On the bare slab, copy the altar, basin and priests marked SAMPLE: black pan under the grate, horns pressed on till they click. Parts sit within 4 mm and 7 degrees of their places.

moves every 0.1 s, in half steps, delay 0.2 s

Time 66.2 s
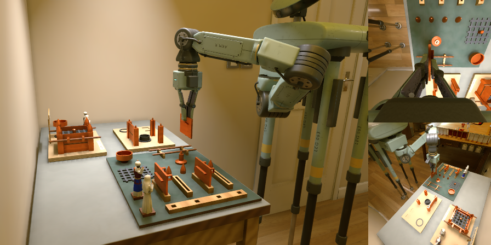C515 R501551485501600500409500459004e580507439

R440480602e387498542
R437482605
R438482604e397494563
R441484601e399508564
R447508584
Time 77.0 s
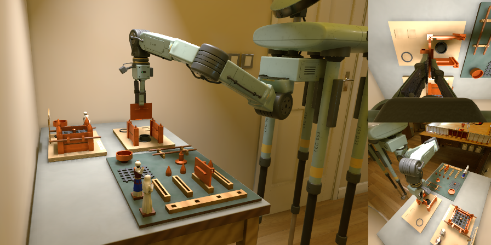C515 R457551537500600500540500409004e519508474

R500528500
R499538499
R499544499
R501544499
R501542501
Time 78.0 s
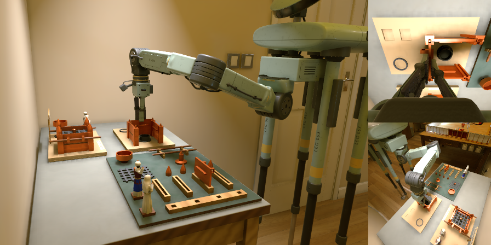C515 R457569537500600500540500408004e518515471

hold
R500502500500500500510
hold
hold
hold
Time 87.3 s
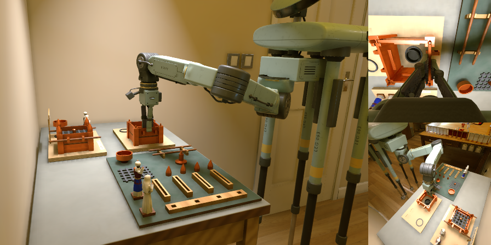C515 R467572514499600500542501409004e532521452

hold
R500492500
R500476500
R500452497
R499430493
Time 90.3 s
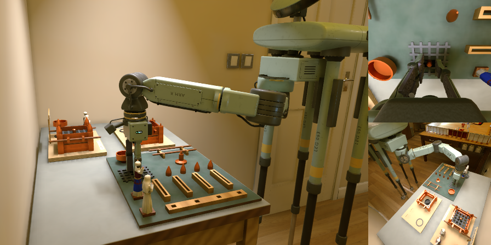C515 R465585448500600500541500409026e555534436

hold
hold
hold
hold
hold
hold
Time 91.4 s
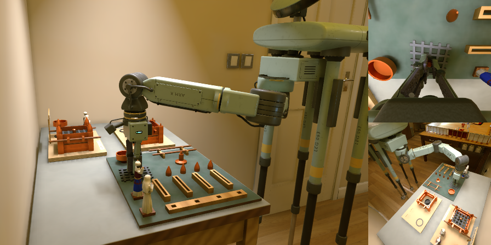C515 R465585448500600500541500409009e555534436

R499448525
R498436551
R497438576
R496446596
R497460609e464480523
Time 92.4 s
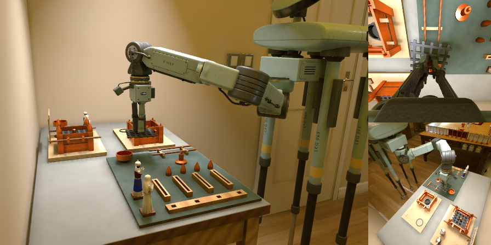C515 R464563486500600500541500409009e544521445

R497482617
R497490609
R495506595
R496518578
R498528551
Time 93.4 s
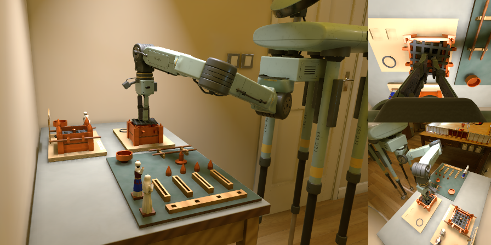C515 R462564526500600500541500409009e524517462

R500502500500496500500
R500502500500492500500
R501502499500488500500
R501502499500488500500
R500502500500488500500
R500502500500490500500
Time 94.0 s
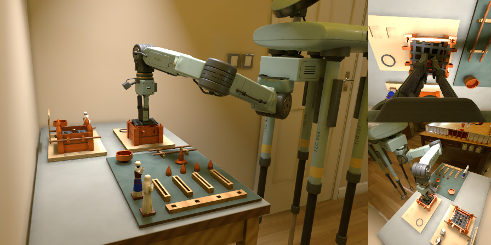C515 R462564526500600500546500411009e524517461

R500506500500494500500
R500510500500496500500
R500520500
R500526500
R500524500
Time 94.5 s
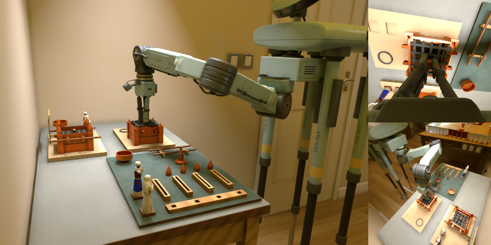C515 R462566525500600500553500415009e525517461

R500518500
R500510500
hold
hold
R500502500500500500513
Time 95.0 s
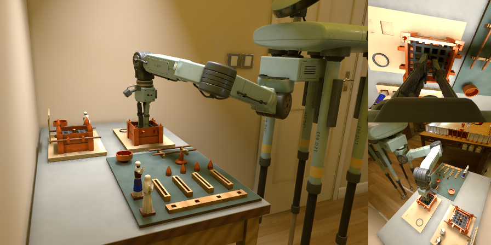C515 R462571525500600500553500415009e524519460

hold
hold
hold
hold
hold
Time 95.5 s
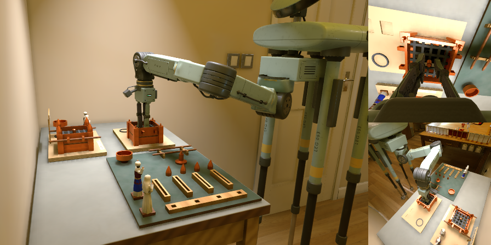C515 R462572525500600500553500415022e524519460

R500490500
R500474500
R501456499500506500500
R507442496500518500500
R517450492500538500497
R530476486500562500500
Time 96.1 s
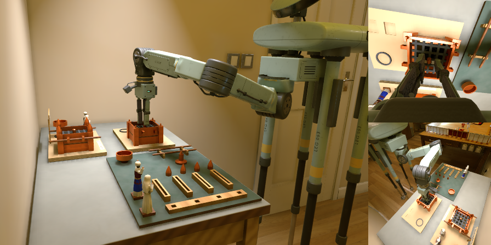C515 R462566525500600500551500414022e525517461

R537498482500578500500
R539506480499584499500
R539510483499584499500e522514474
R540512482500586500500e529506473
R542510480500588500500
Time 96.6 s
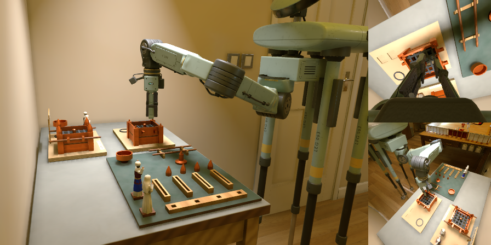C515 R470560522500600500496500400019e529518456

R540510482499586499500e531504474
R537512482499584499500e531500477
R539510483500584497500e532502476
R540510482501584499500e535504476
R540510482500584500500e533508477
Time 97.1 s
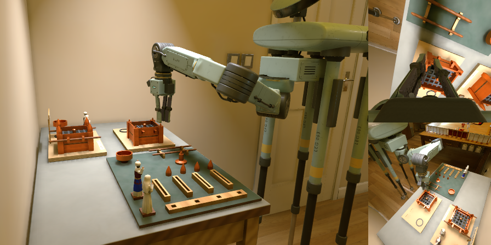C515 R481563517499600499424499435019e538520449

R540510482500586500500e538500479
R539510483500586497500e532510479
R539512480499586499500e536504480
R539512480500584500500e537506482
R540514482500588500500e543498482
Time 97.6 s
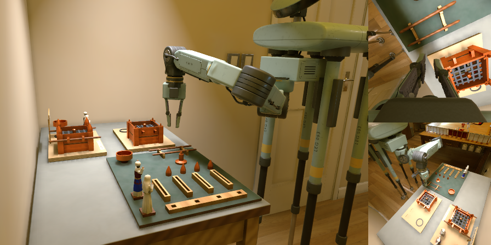C515 R492566512500600500400500510019e547522442

R542518483500588497500e539510480
R539528483499580499500e529530481
R532538484500570500500e523544481
R523544490500552500500e526518487
R513542493500528500500e521500494
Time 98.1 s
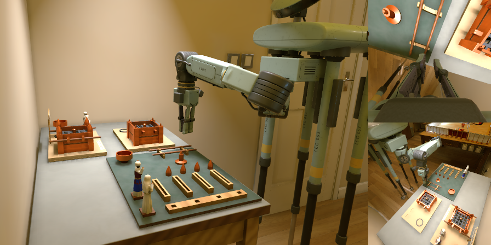C515 R503571507500600500436500577019e558525437

R506532497499512499500e510500496
Re501500499
R500502500
R500498500500500500500
R500500500
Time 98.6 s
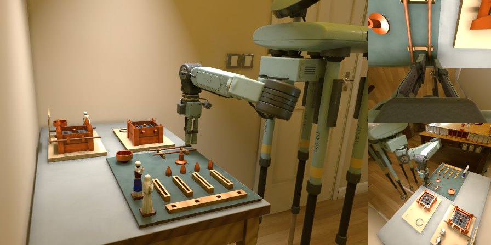C515 R506580506500600500459500591019e562528435

R500506500
R501516499
R500520497
R499518499
R500512500
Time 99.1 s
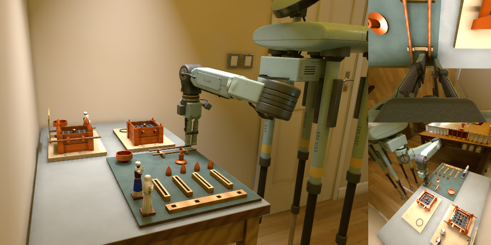C515 R507581506500600500459500591019e562529435

R501506501
hold
R500500500
R500500500500500500481
hold
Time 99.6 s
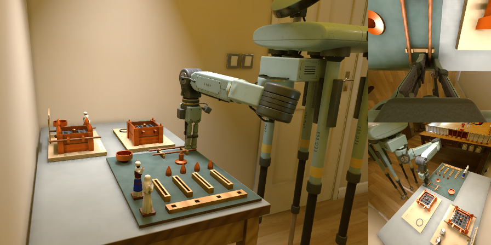C515 R507584506500600500459500591019e562530435

hold
hold
hold
hold
hold
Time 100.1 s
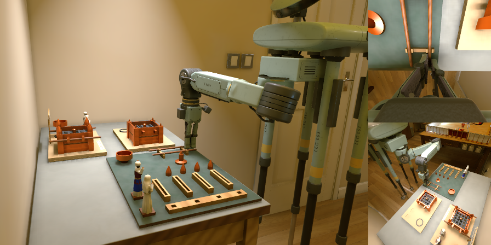C515 R507584506500600500459500591006e562530435

hold
hold
hold
R500486500
R500470503
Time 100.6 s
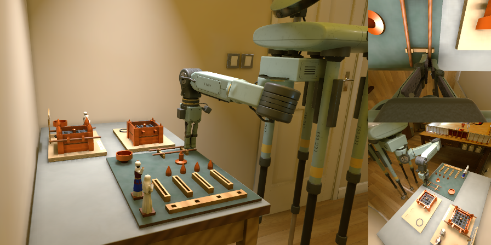C515 R507584506500600500459500591005e562530435

R505456517
R510448537
R519444567
R528448592
R529474593
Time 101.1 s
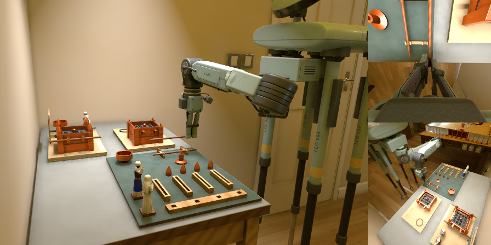C515 R508574511500600500459500591005e560525436

R525500583
R515520552
R508528520
R503522506
hold
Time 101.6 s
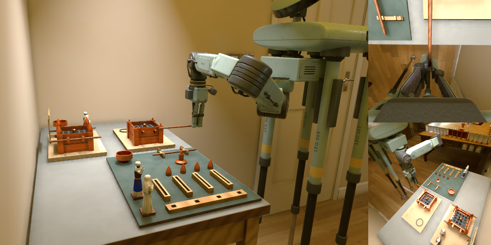C515 R514571531500600499459501591005e545515446

R500502500500498500500
hold
R500500500500500500500
R497500500
R492500500
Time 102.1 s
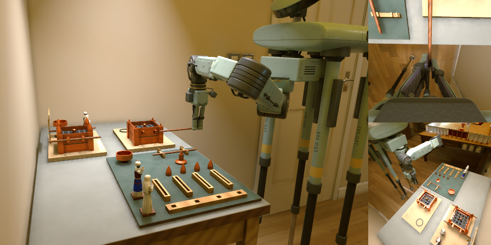C515 R514573531500600500458500591005e544516446

R487502498
R486502497
R485500495
R483500494
R481500491
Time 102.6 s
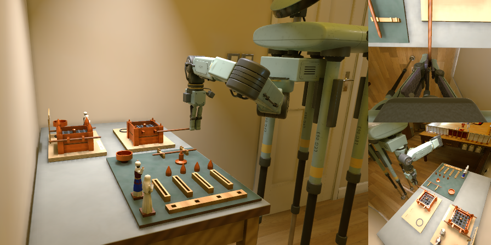C515 R511573531500600500458500591005e543517446

R472500488
R464500484
R462500483e500500500
R461500482
R461500482
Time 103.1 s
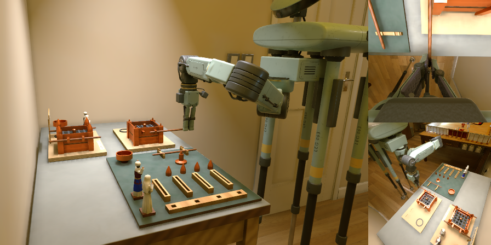C515 R504573527501600500458500591005e543518446

R462500483
R461500484
R461500484
R460500483
R462500483
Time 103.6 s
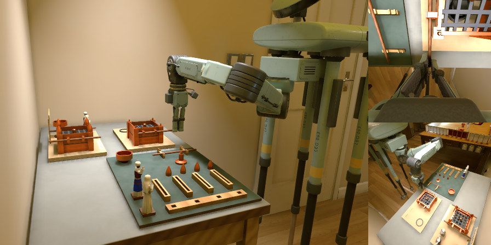C515 R493573523501600500458500591005e542519446

R471500486
R481502491
R490502495
hold
hold
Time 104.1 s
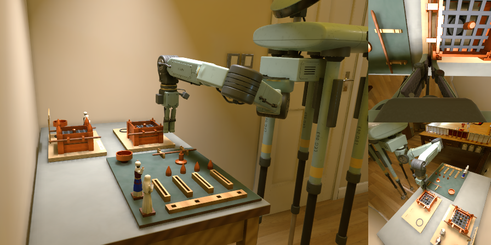C515 R486574519500600500458500591005e540521447

hold
hold
R500500500500500500512
hold
hold
hold
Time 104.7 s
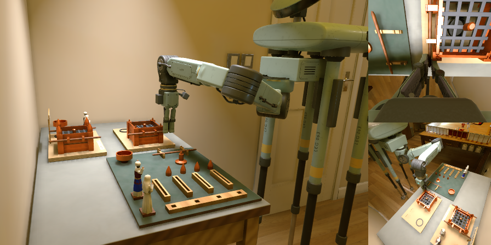C515 R485574519500600500458500591009e540521447

hold
hold
R500490500
R500474500
R504462496500484500503
R512460489500458500500
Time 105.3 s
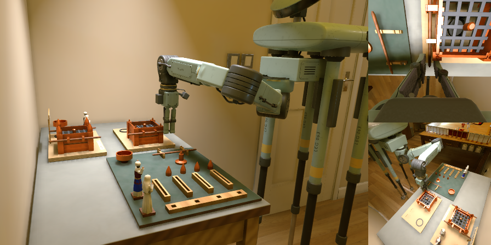C515 R486573519500600500458500591018e540520447

R518468484500438500500
R522486480500424500500
R522502480500418500500e530496483
R523510478500414500500e529506481
R523514478500416500500e532500484
